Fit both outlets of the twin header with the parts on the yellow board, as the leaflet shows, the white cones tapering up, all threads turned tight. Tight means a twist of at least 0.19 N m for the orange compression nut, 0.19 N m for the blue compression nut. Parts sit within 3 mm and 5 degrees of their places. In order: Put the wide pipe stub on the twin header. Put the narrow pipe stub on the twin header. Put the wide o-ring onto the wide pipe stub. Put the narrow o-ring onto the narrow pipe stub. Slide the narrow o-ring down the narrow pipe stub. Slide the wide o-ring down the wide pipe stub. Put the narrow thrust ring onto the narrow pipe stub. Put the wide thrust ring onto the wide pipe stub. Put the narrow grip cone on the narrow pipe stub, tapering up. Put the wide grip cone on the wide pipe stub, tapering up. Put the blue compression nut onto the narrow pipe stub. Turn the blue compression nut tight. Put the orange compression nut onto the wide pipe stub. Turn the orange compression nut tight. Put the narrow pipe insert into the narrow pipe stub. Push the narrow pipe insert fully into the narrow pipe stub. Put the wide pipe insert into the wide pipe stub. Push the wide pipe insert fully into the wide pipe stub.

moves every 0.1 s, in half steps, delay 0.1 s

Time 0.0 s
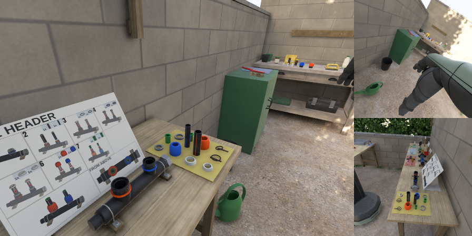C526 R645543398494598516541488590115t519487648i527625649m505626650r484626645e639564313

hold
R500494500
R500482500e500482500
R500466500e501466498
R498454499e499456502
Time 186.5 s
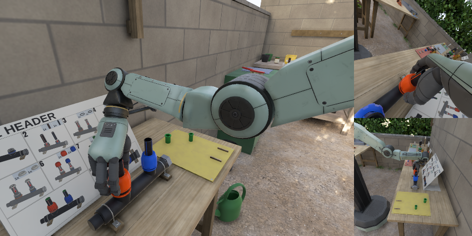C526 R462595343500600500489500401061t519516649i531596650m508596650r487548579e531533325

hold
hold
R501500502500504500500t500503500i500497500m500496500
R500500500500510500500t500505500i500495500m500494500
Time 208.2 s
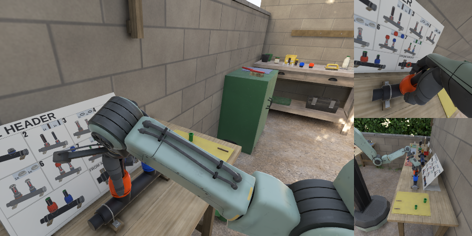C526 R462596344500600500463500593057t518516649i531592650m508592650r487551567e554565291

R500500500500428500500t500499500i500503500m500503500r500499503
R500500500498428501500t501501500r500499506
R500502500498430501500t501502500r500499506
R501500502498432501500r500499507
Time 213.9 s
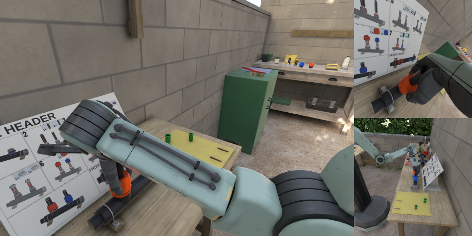C526 R463596344500600500505500600049t513521648i532589650m507587650r487552567e546561291

R494500499498546501500
R494500499498552501500
R490498500500524500500
R487498502500490500500t508524496i499488498
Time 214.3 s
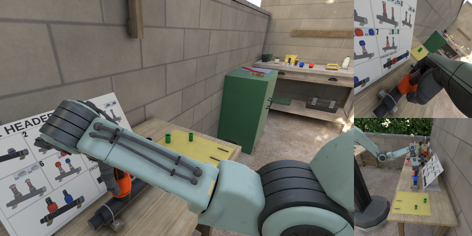C526 R464596343500600500532500595047t512521648i530590650m507585649r487552567e539556292

R490498503498486501500
R488498504500494503500t501524495i500487498
R488500504
hold
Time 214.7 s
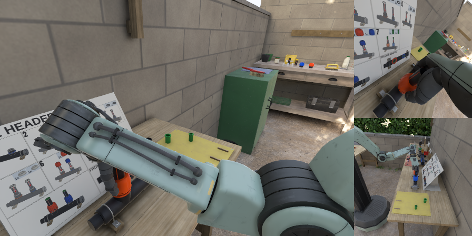C526 R463596343500600500528500596049t517520648i530590650m506585649r487552567e540557292

hold
R490500503500502500500
R491500502498506501500t502524495
R492500503498510501500
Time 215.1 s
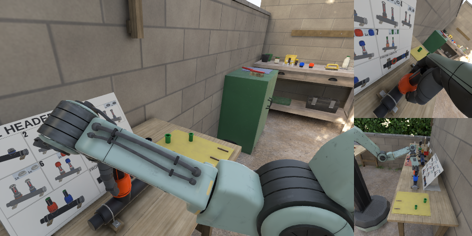C526 R463596343500600501530499595048t515521648i530590650m506586649r487552567e539556292

R494500502500512500500
R496500501500512500500
R496498501498514501500
R497498500498514501500
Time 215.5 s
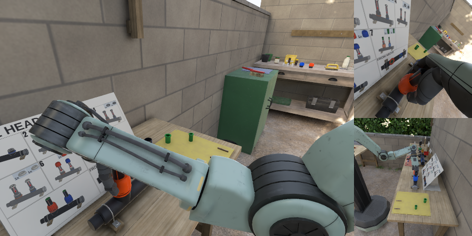C526 R463596344500600501539499592048t511521648i531590650m507586649r487552567e537554293

R498500501498512501500
Rt509523497i498489498m501490497
hold
Rt511523497
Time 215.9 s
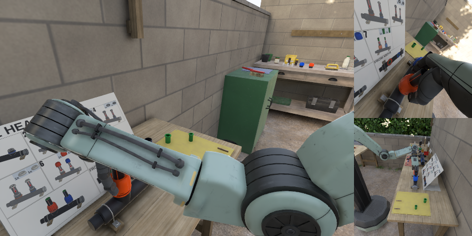C526 R463596344500600501546499589047t508522647i532589650m508587649r487552567e535553293

hold
R497498500t509518498i498492499m500493498
Rt503506500i499497500m500497500
R497496500t500499500i500501500m499500500
R498492501m500501500
R498490501t500499500i500501500
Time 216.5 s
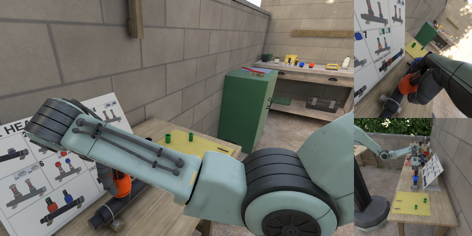C526 R463596344500600501546500589050t508520648i532590650m508588650r487552567e535552293

R499486498500498500500m501501500
R500484500500494500500t500498500i500503500m500502500
R500480500499488498500t504495500i500506499m500507499r500499503
R500476500499484498500t507495501i499506500m500508500r500499506
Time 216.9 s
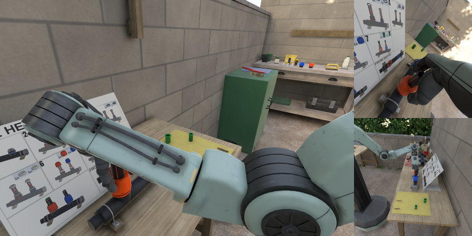C526 R463593344500600500544500590054t508518648i532592650m509590650r487552567e535552293

R502470499500476500500t508497501m500506500r500499506
R502462499500470500500t506500500i499501500r500499507
R502454499500468500500t504501500r500499506
R501446502500470500500t503501500r500498505
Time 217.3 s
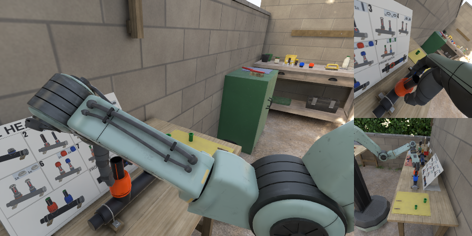C526 R463585343500600500526500597063t517515648i531597650m509597650r487550575e538555293

R504446509500480500500
R511450519500490500500
R527458543500492500500r500500501
R543466568500488500500
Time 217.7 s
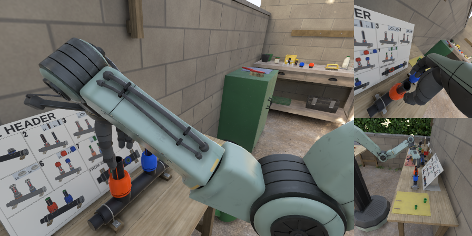C526 R465573347500600500512500599063t519515649i531597650m509597650r487548579e539555294

R553478582500486500500
R558486589500484500500
R557496590500482500500
R557504590500480500500
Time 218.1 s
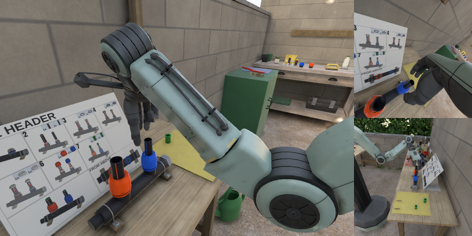C526 R476569365500600500500500600063t519515649i531597650m509597650r487549580e545558302

R557510590500480500500
R557512590500478500500
R558518589503478500500
R557522587503478500500
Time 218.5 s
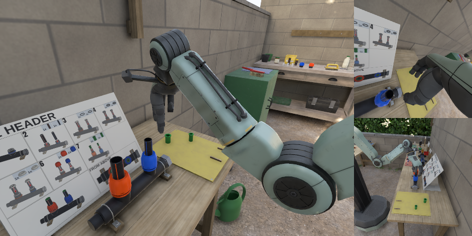C526 R489571385500600499483501599063t519515649i531597650m509597650r487549580e554560311

R554526587501476502500
R554530587501476502500
R555538584500478500500
R553540582500478500500
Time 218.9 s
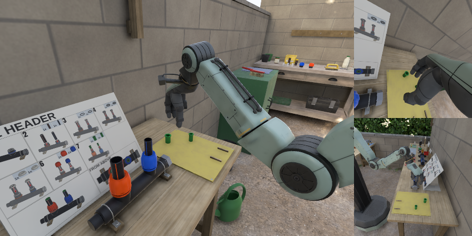C526 R501578404500600500466500594063t519515649i531597650m509597650r487549580e563561318

R551542582501478502500
R551546582503480500500
R551552579503482500500
R549556576501484502500
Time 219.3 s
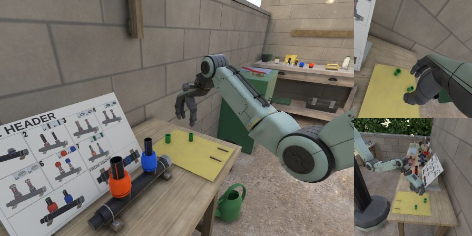C526 R512587422500600500451500587063t519515649i531597650m509597650r487549580e570559327

R543558568501486502500
R537558560501488502500
R525550541500492500500
R513538520502496499500
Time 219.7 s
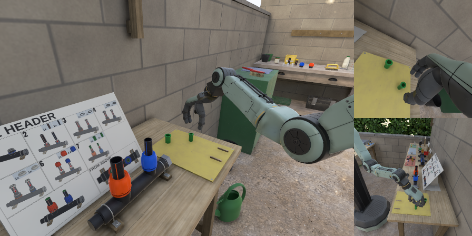C526 R522600436500600499442500582063t519515649i531597650m509597650r487549580e575555335

R502520506503498500500
hold
hold
R500502500
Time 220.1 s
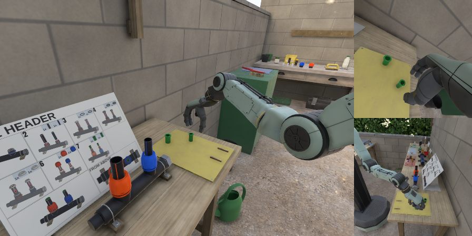C526 R523603438500600500441500581063t519515649i531597650m509597650r487549580e576554337

hold
R499502498t500502500i500498500m500498500
R494516495t500505500i500495500m500495500
R486532491t500509500i500492500m500492500
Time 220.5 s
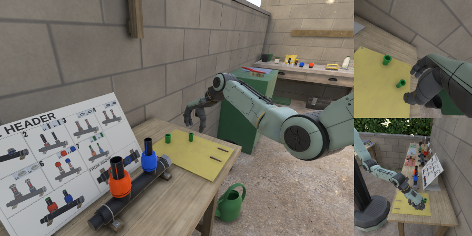C526 R522604438500600500441500581061t519516649i531596650m509596650r487549580e576554337

R484540489t500511500i500490500m500490500
R484538489t500502500i500499500m500499500
R488530491t501509499i500496500m499496499r500500498
R494520495500500500500t500499500i500498500m500498500r500499500
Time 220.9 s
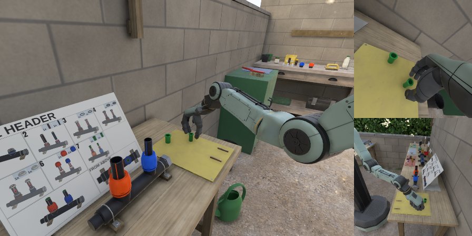C526 R519612436500600500441500581045t519524649i531588650m508589650r487549580e575555335

R498510497t500503500i500495500m500495500r500500501
R497502500i500499500m500500501r500500501
Rt501512498i499495499m500496499r500501498
Rt500500501i500499500m500499500r500500499
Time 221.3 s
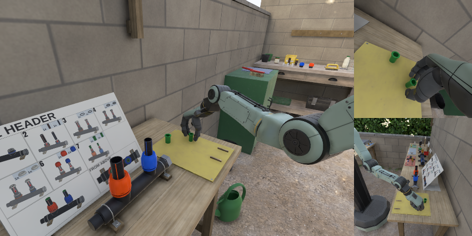C526 R519614435500600500441500581039t520528648i531585650m508586650r487548580e575555335

Rt500501500i500499500m500498500
Rr500500501
Rt500503500i500497500m500496500r500500501
Rt500504500i500496500m500495500
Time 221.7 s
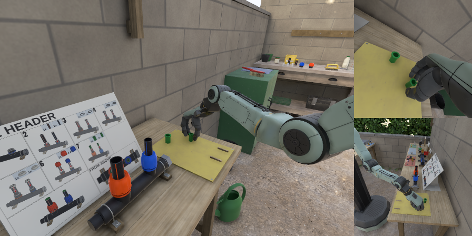C526 R518614435500600500441500581034t520530648i531583650m508584650r487549579e575555335

Ri500496500m500495500
Rt500504500i500496500m500495500
Rt500503500i500496500m500495500
Rt500503500i500496500m500495500
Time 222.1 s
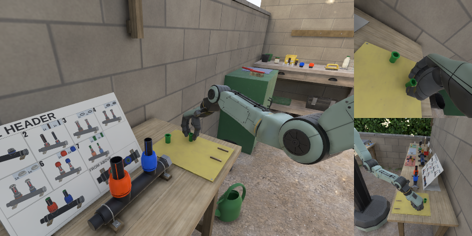C526 R518614435500600500441500581024t520535649i531578650m508577650r487548580e575555335

Rt500503500i500496500m500495500
Rt499504500i500496500m500495500
Ri500496500m500495500
Rt500504500i500496500m500495500
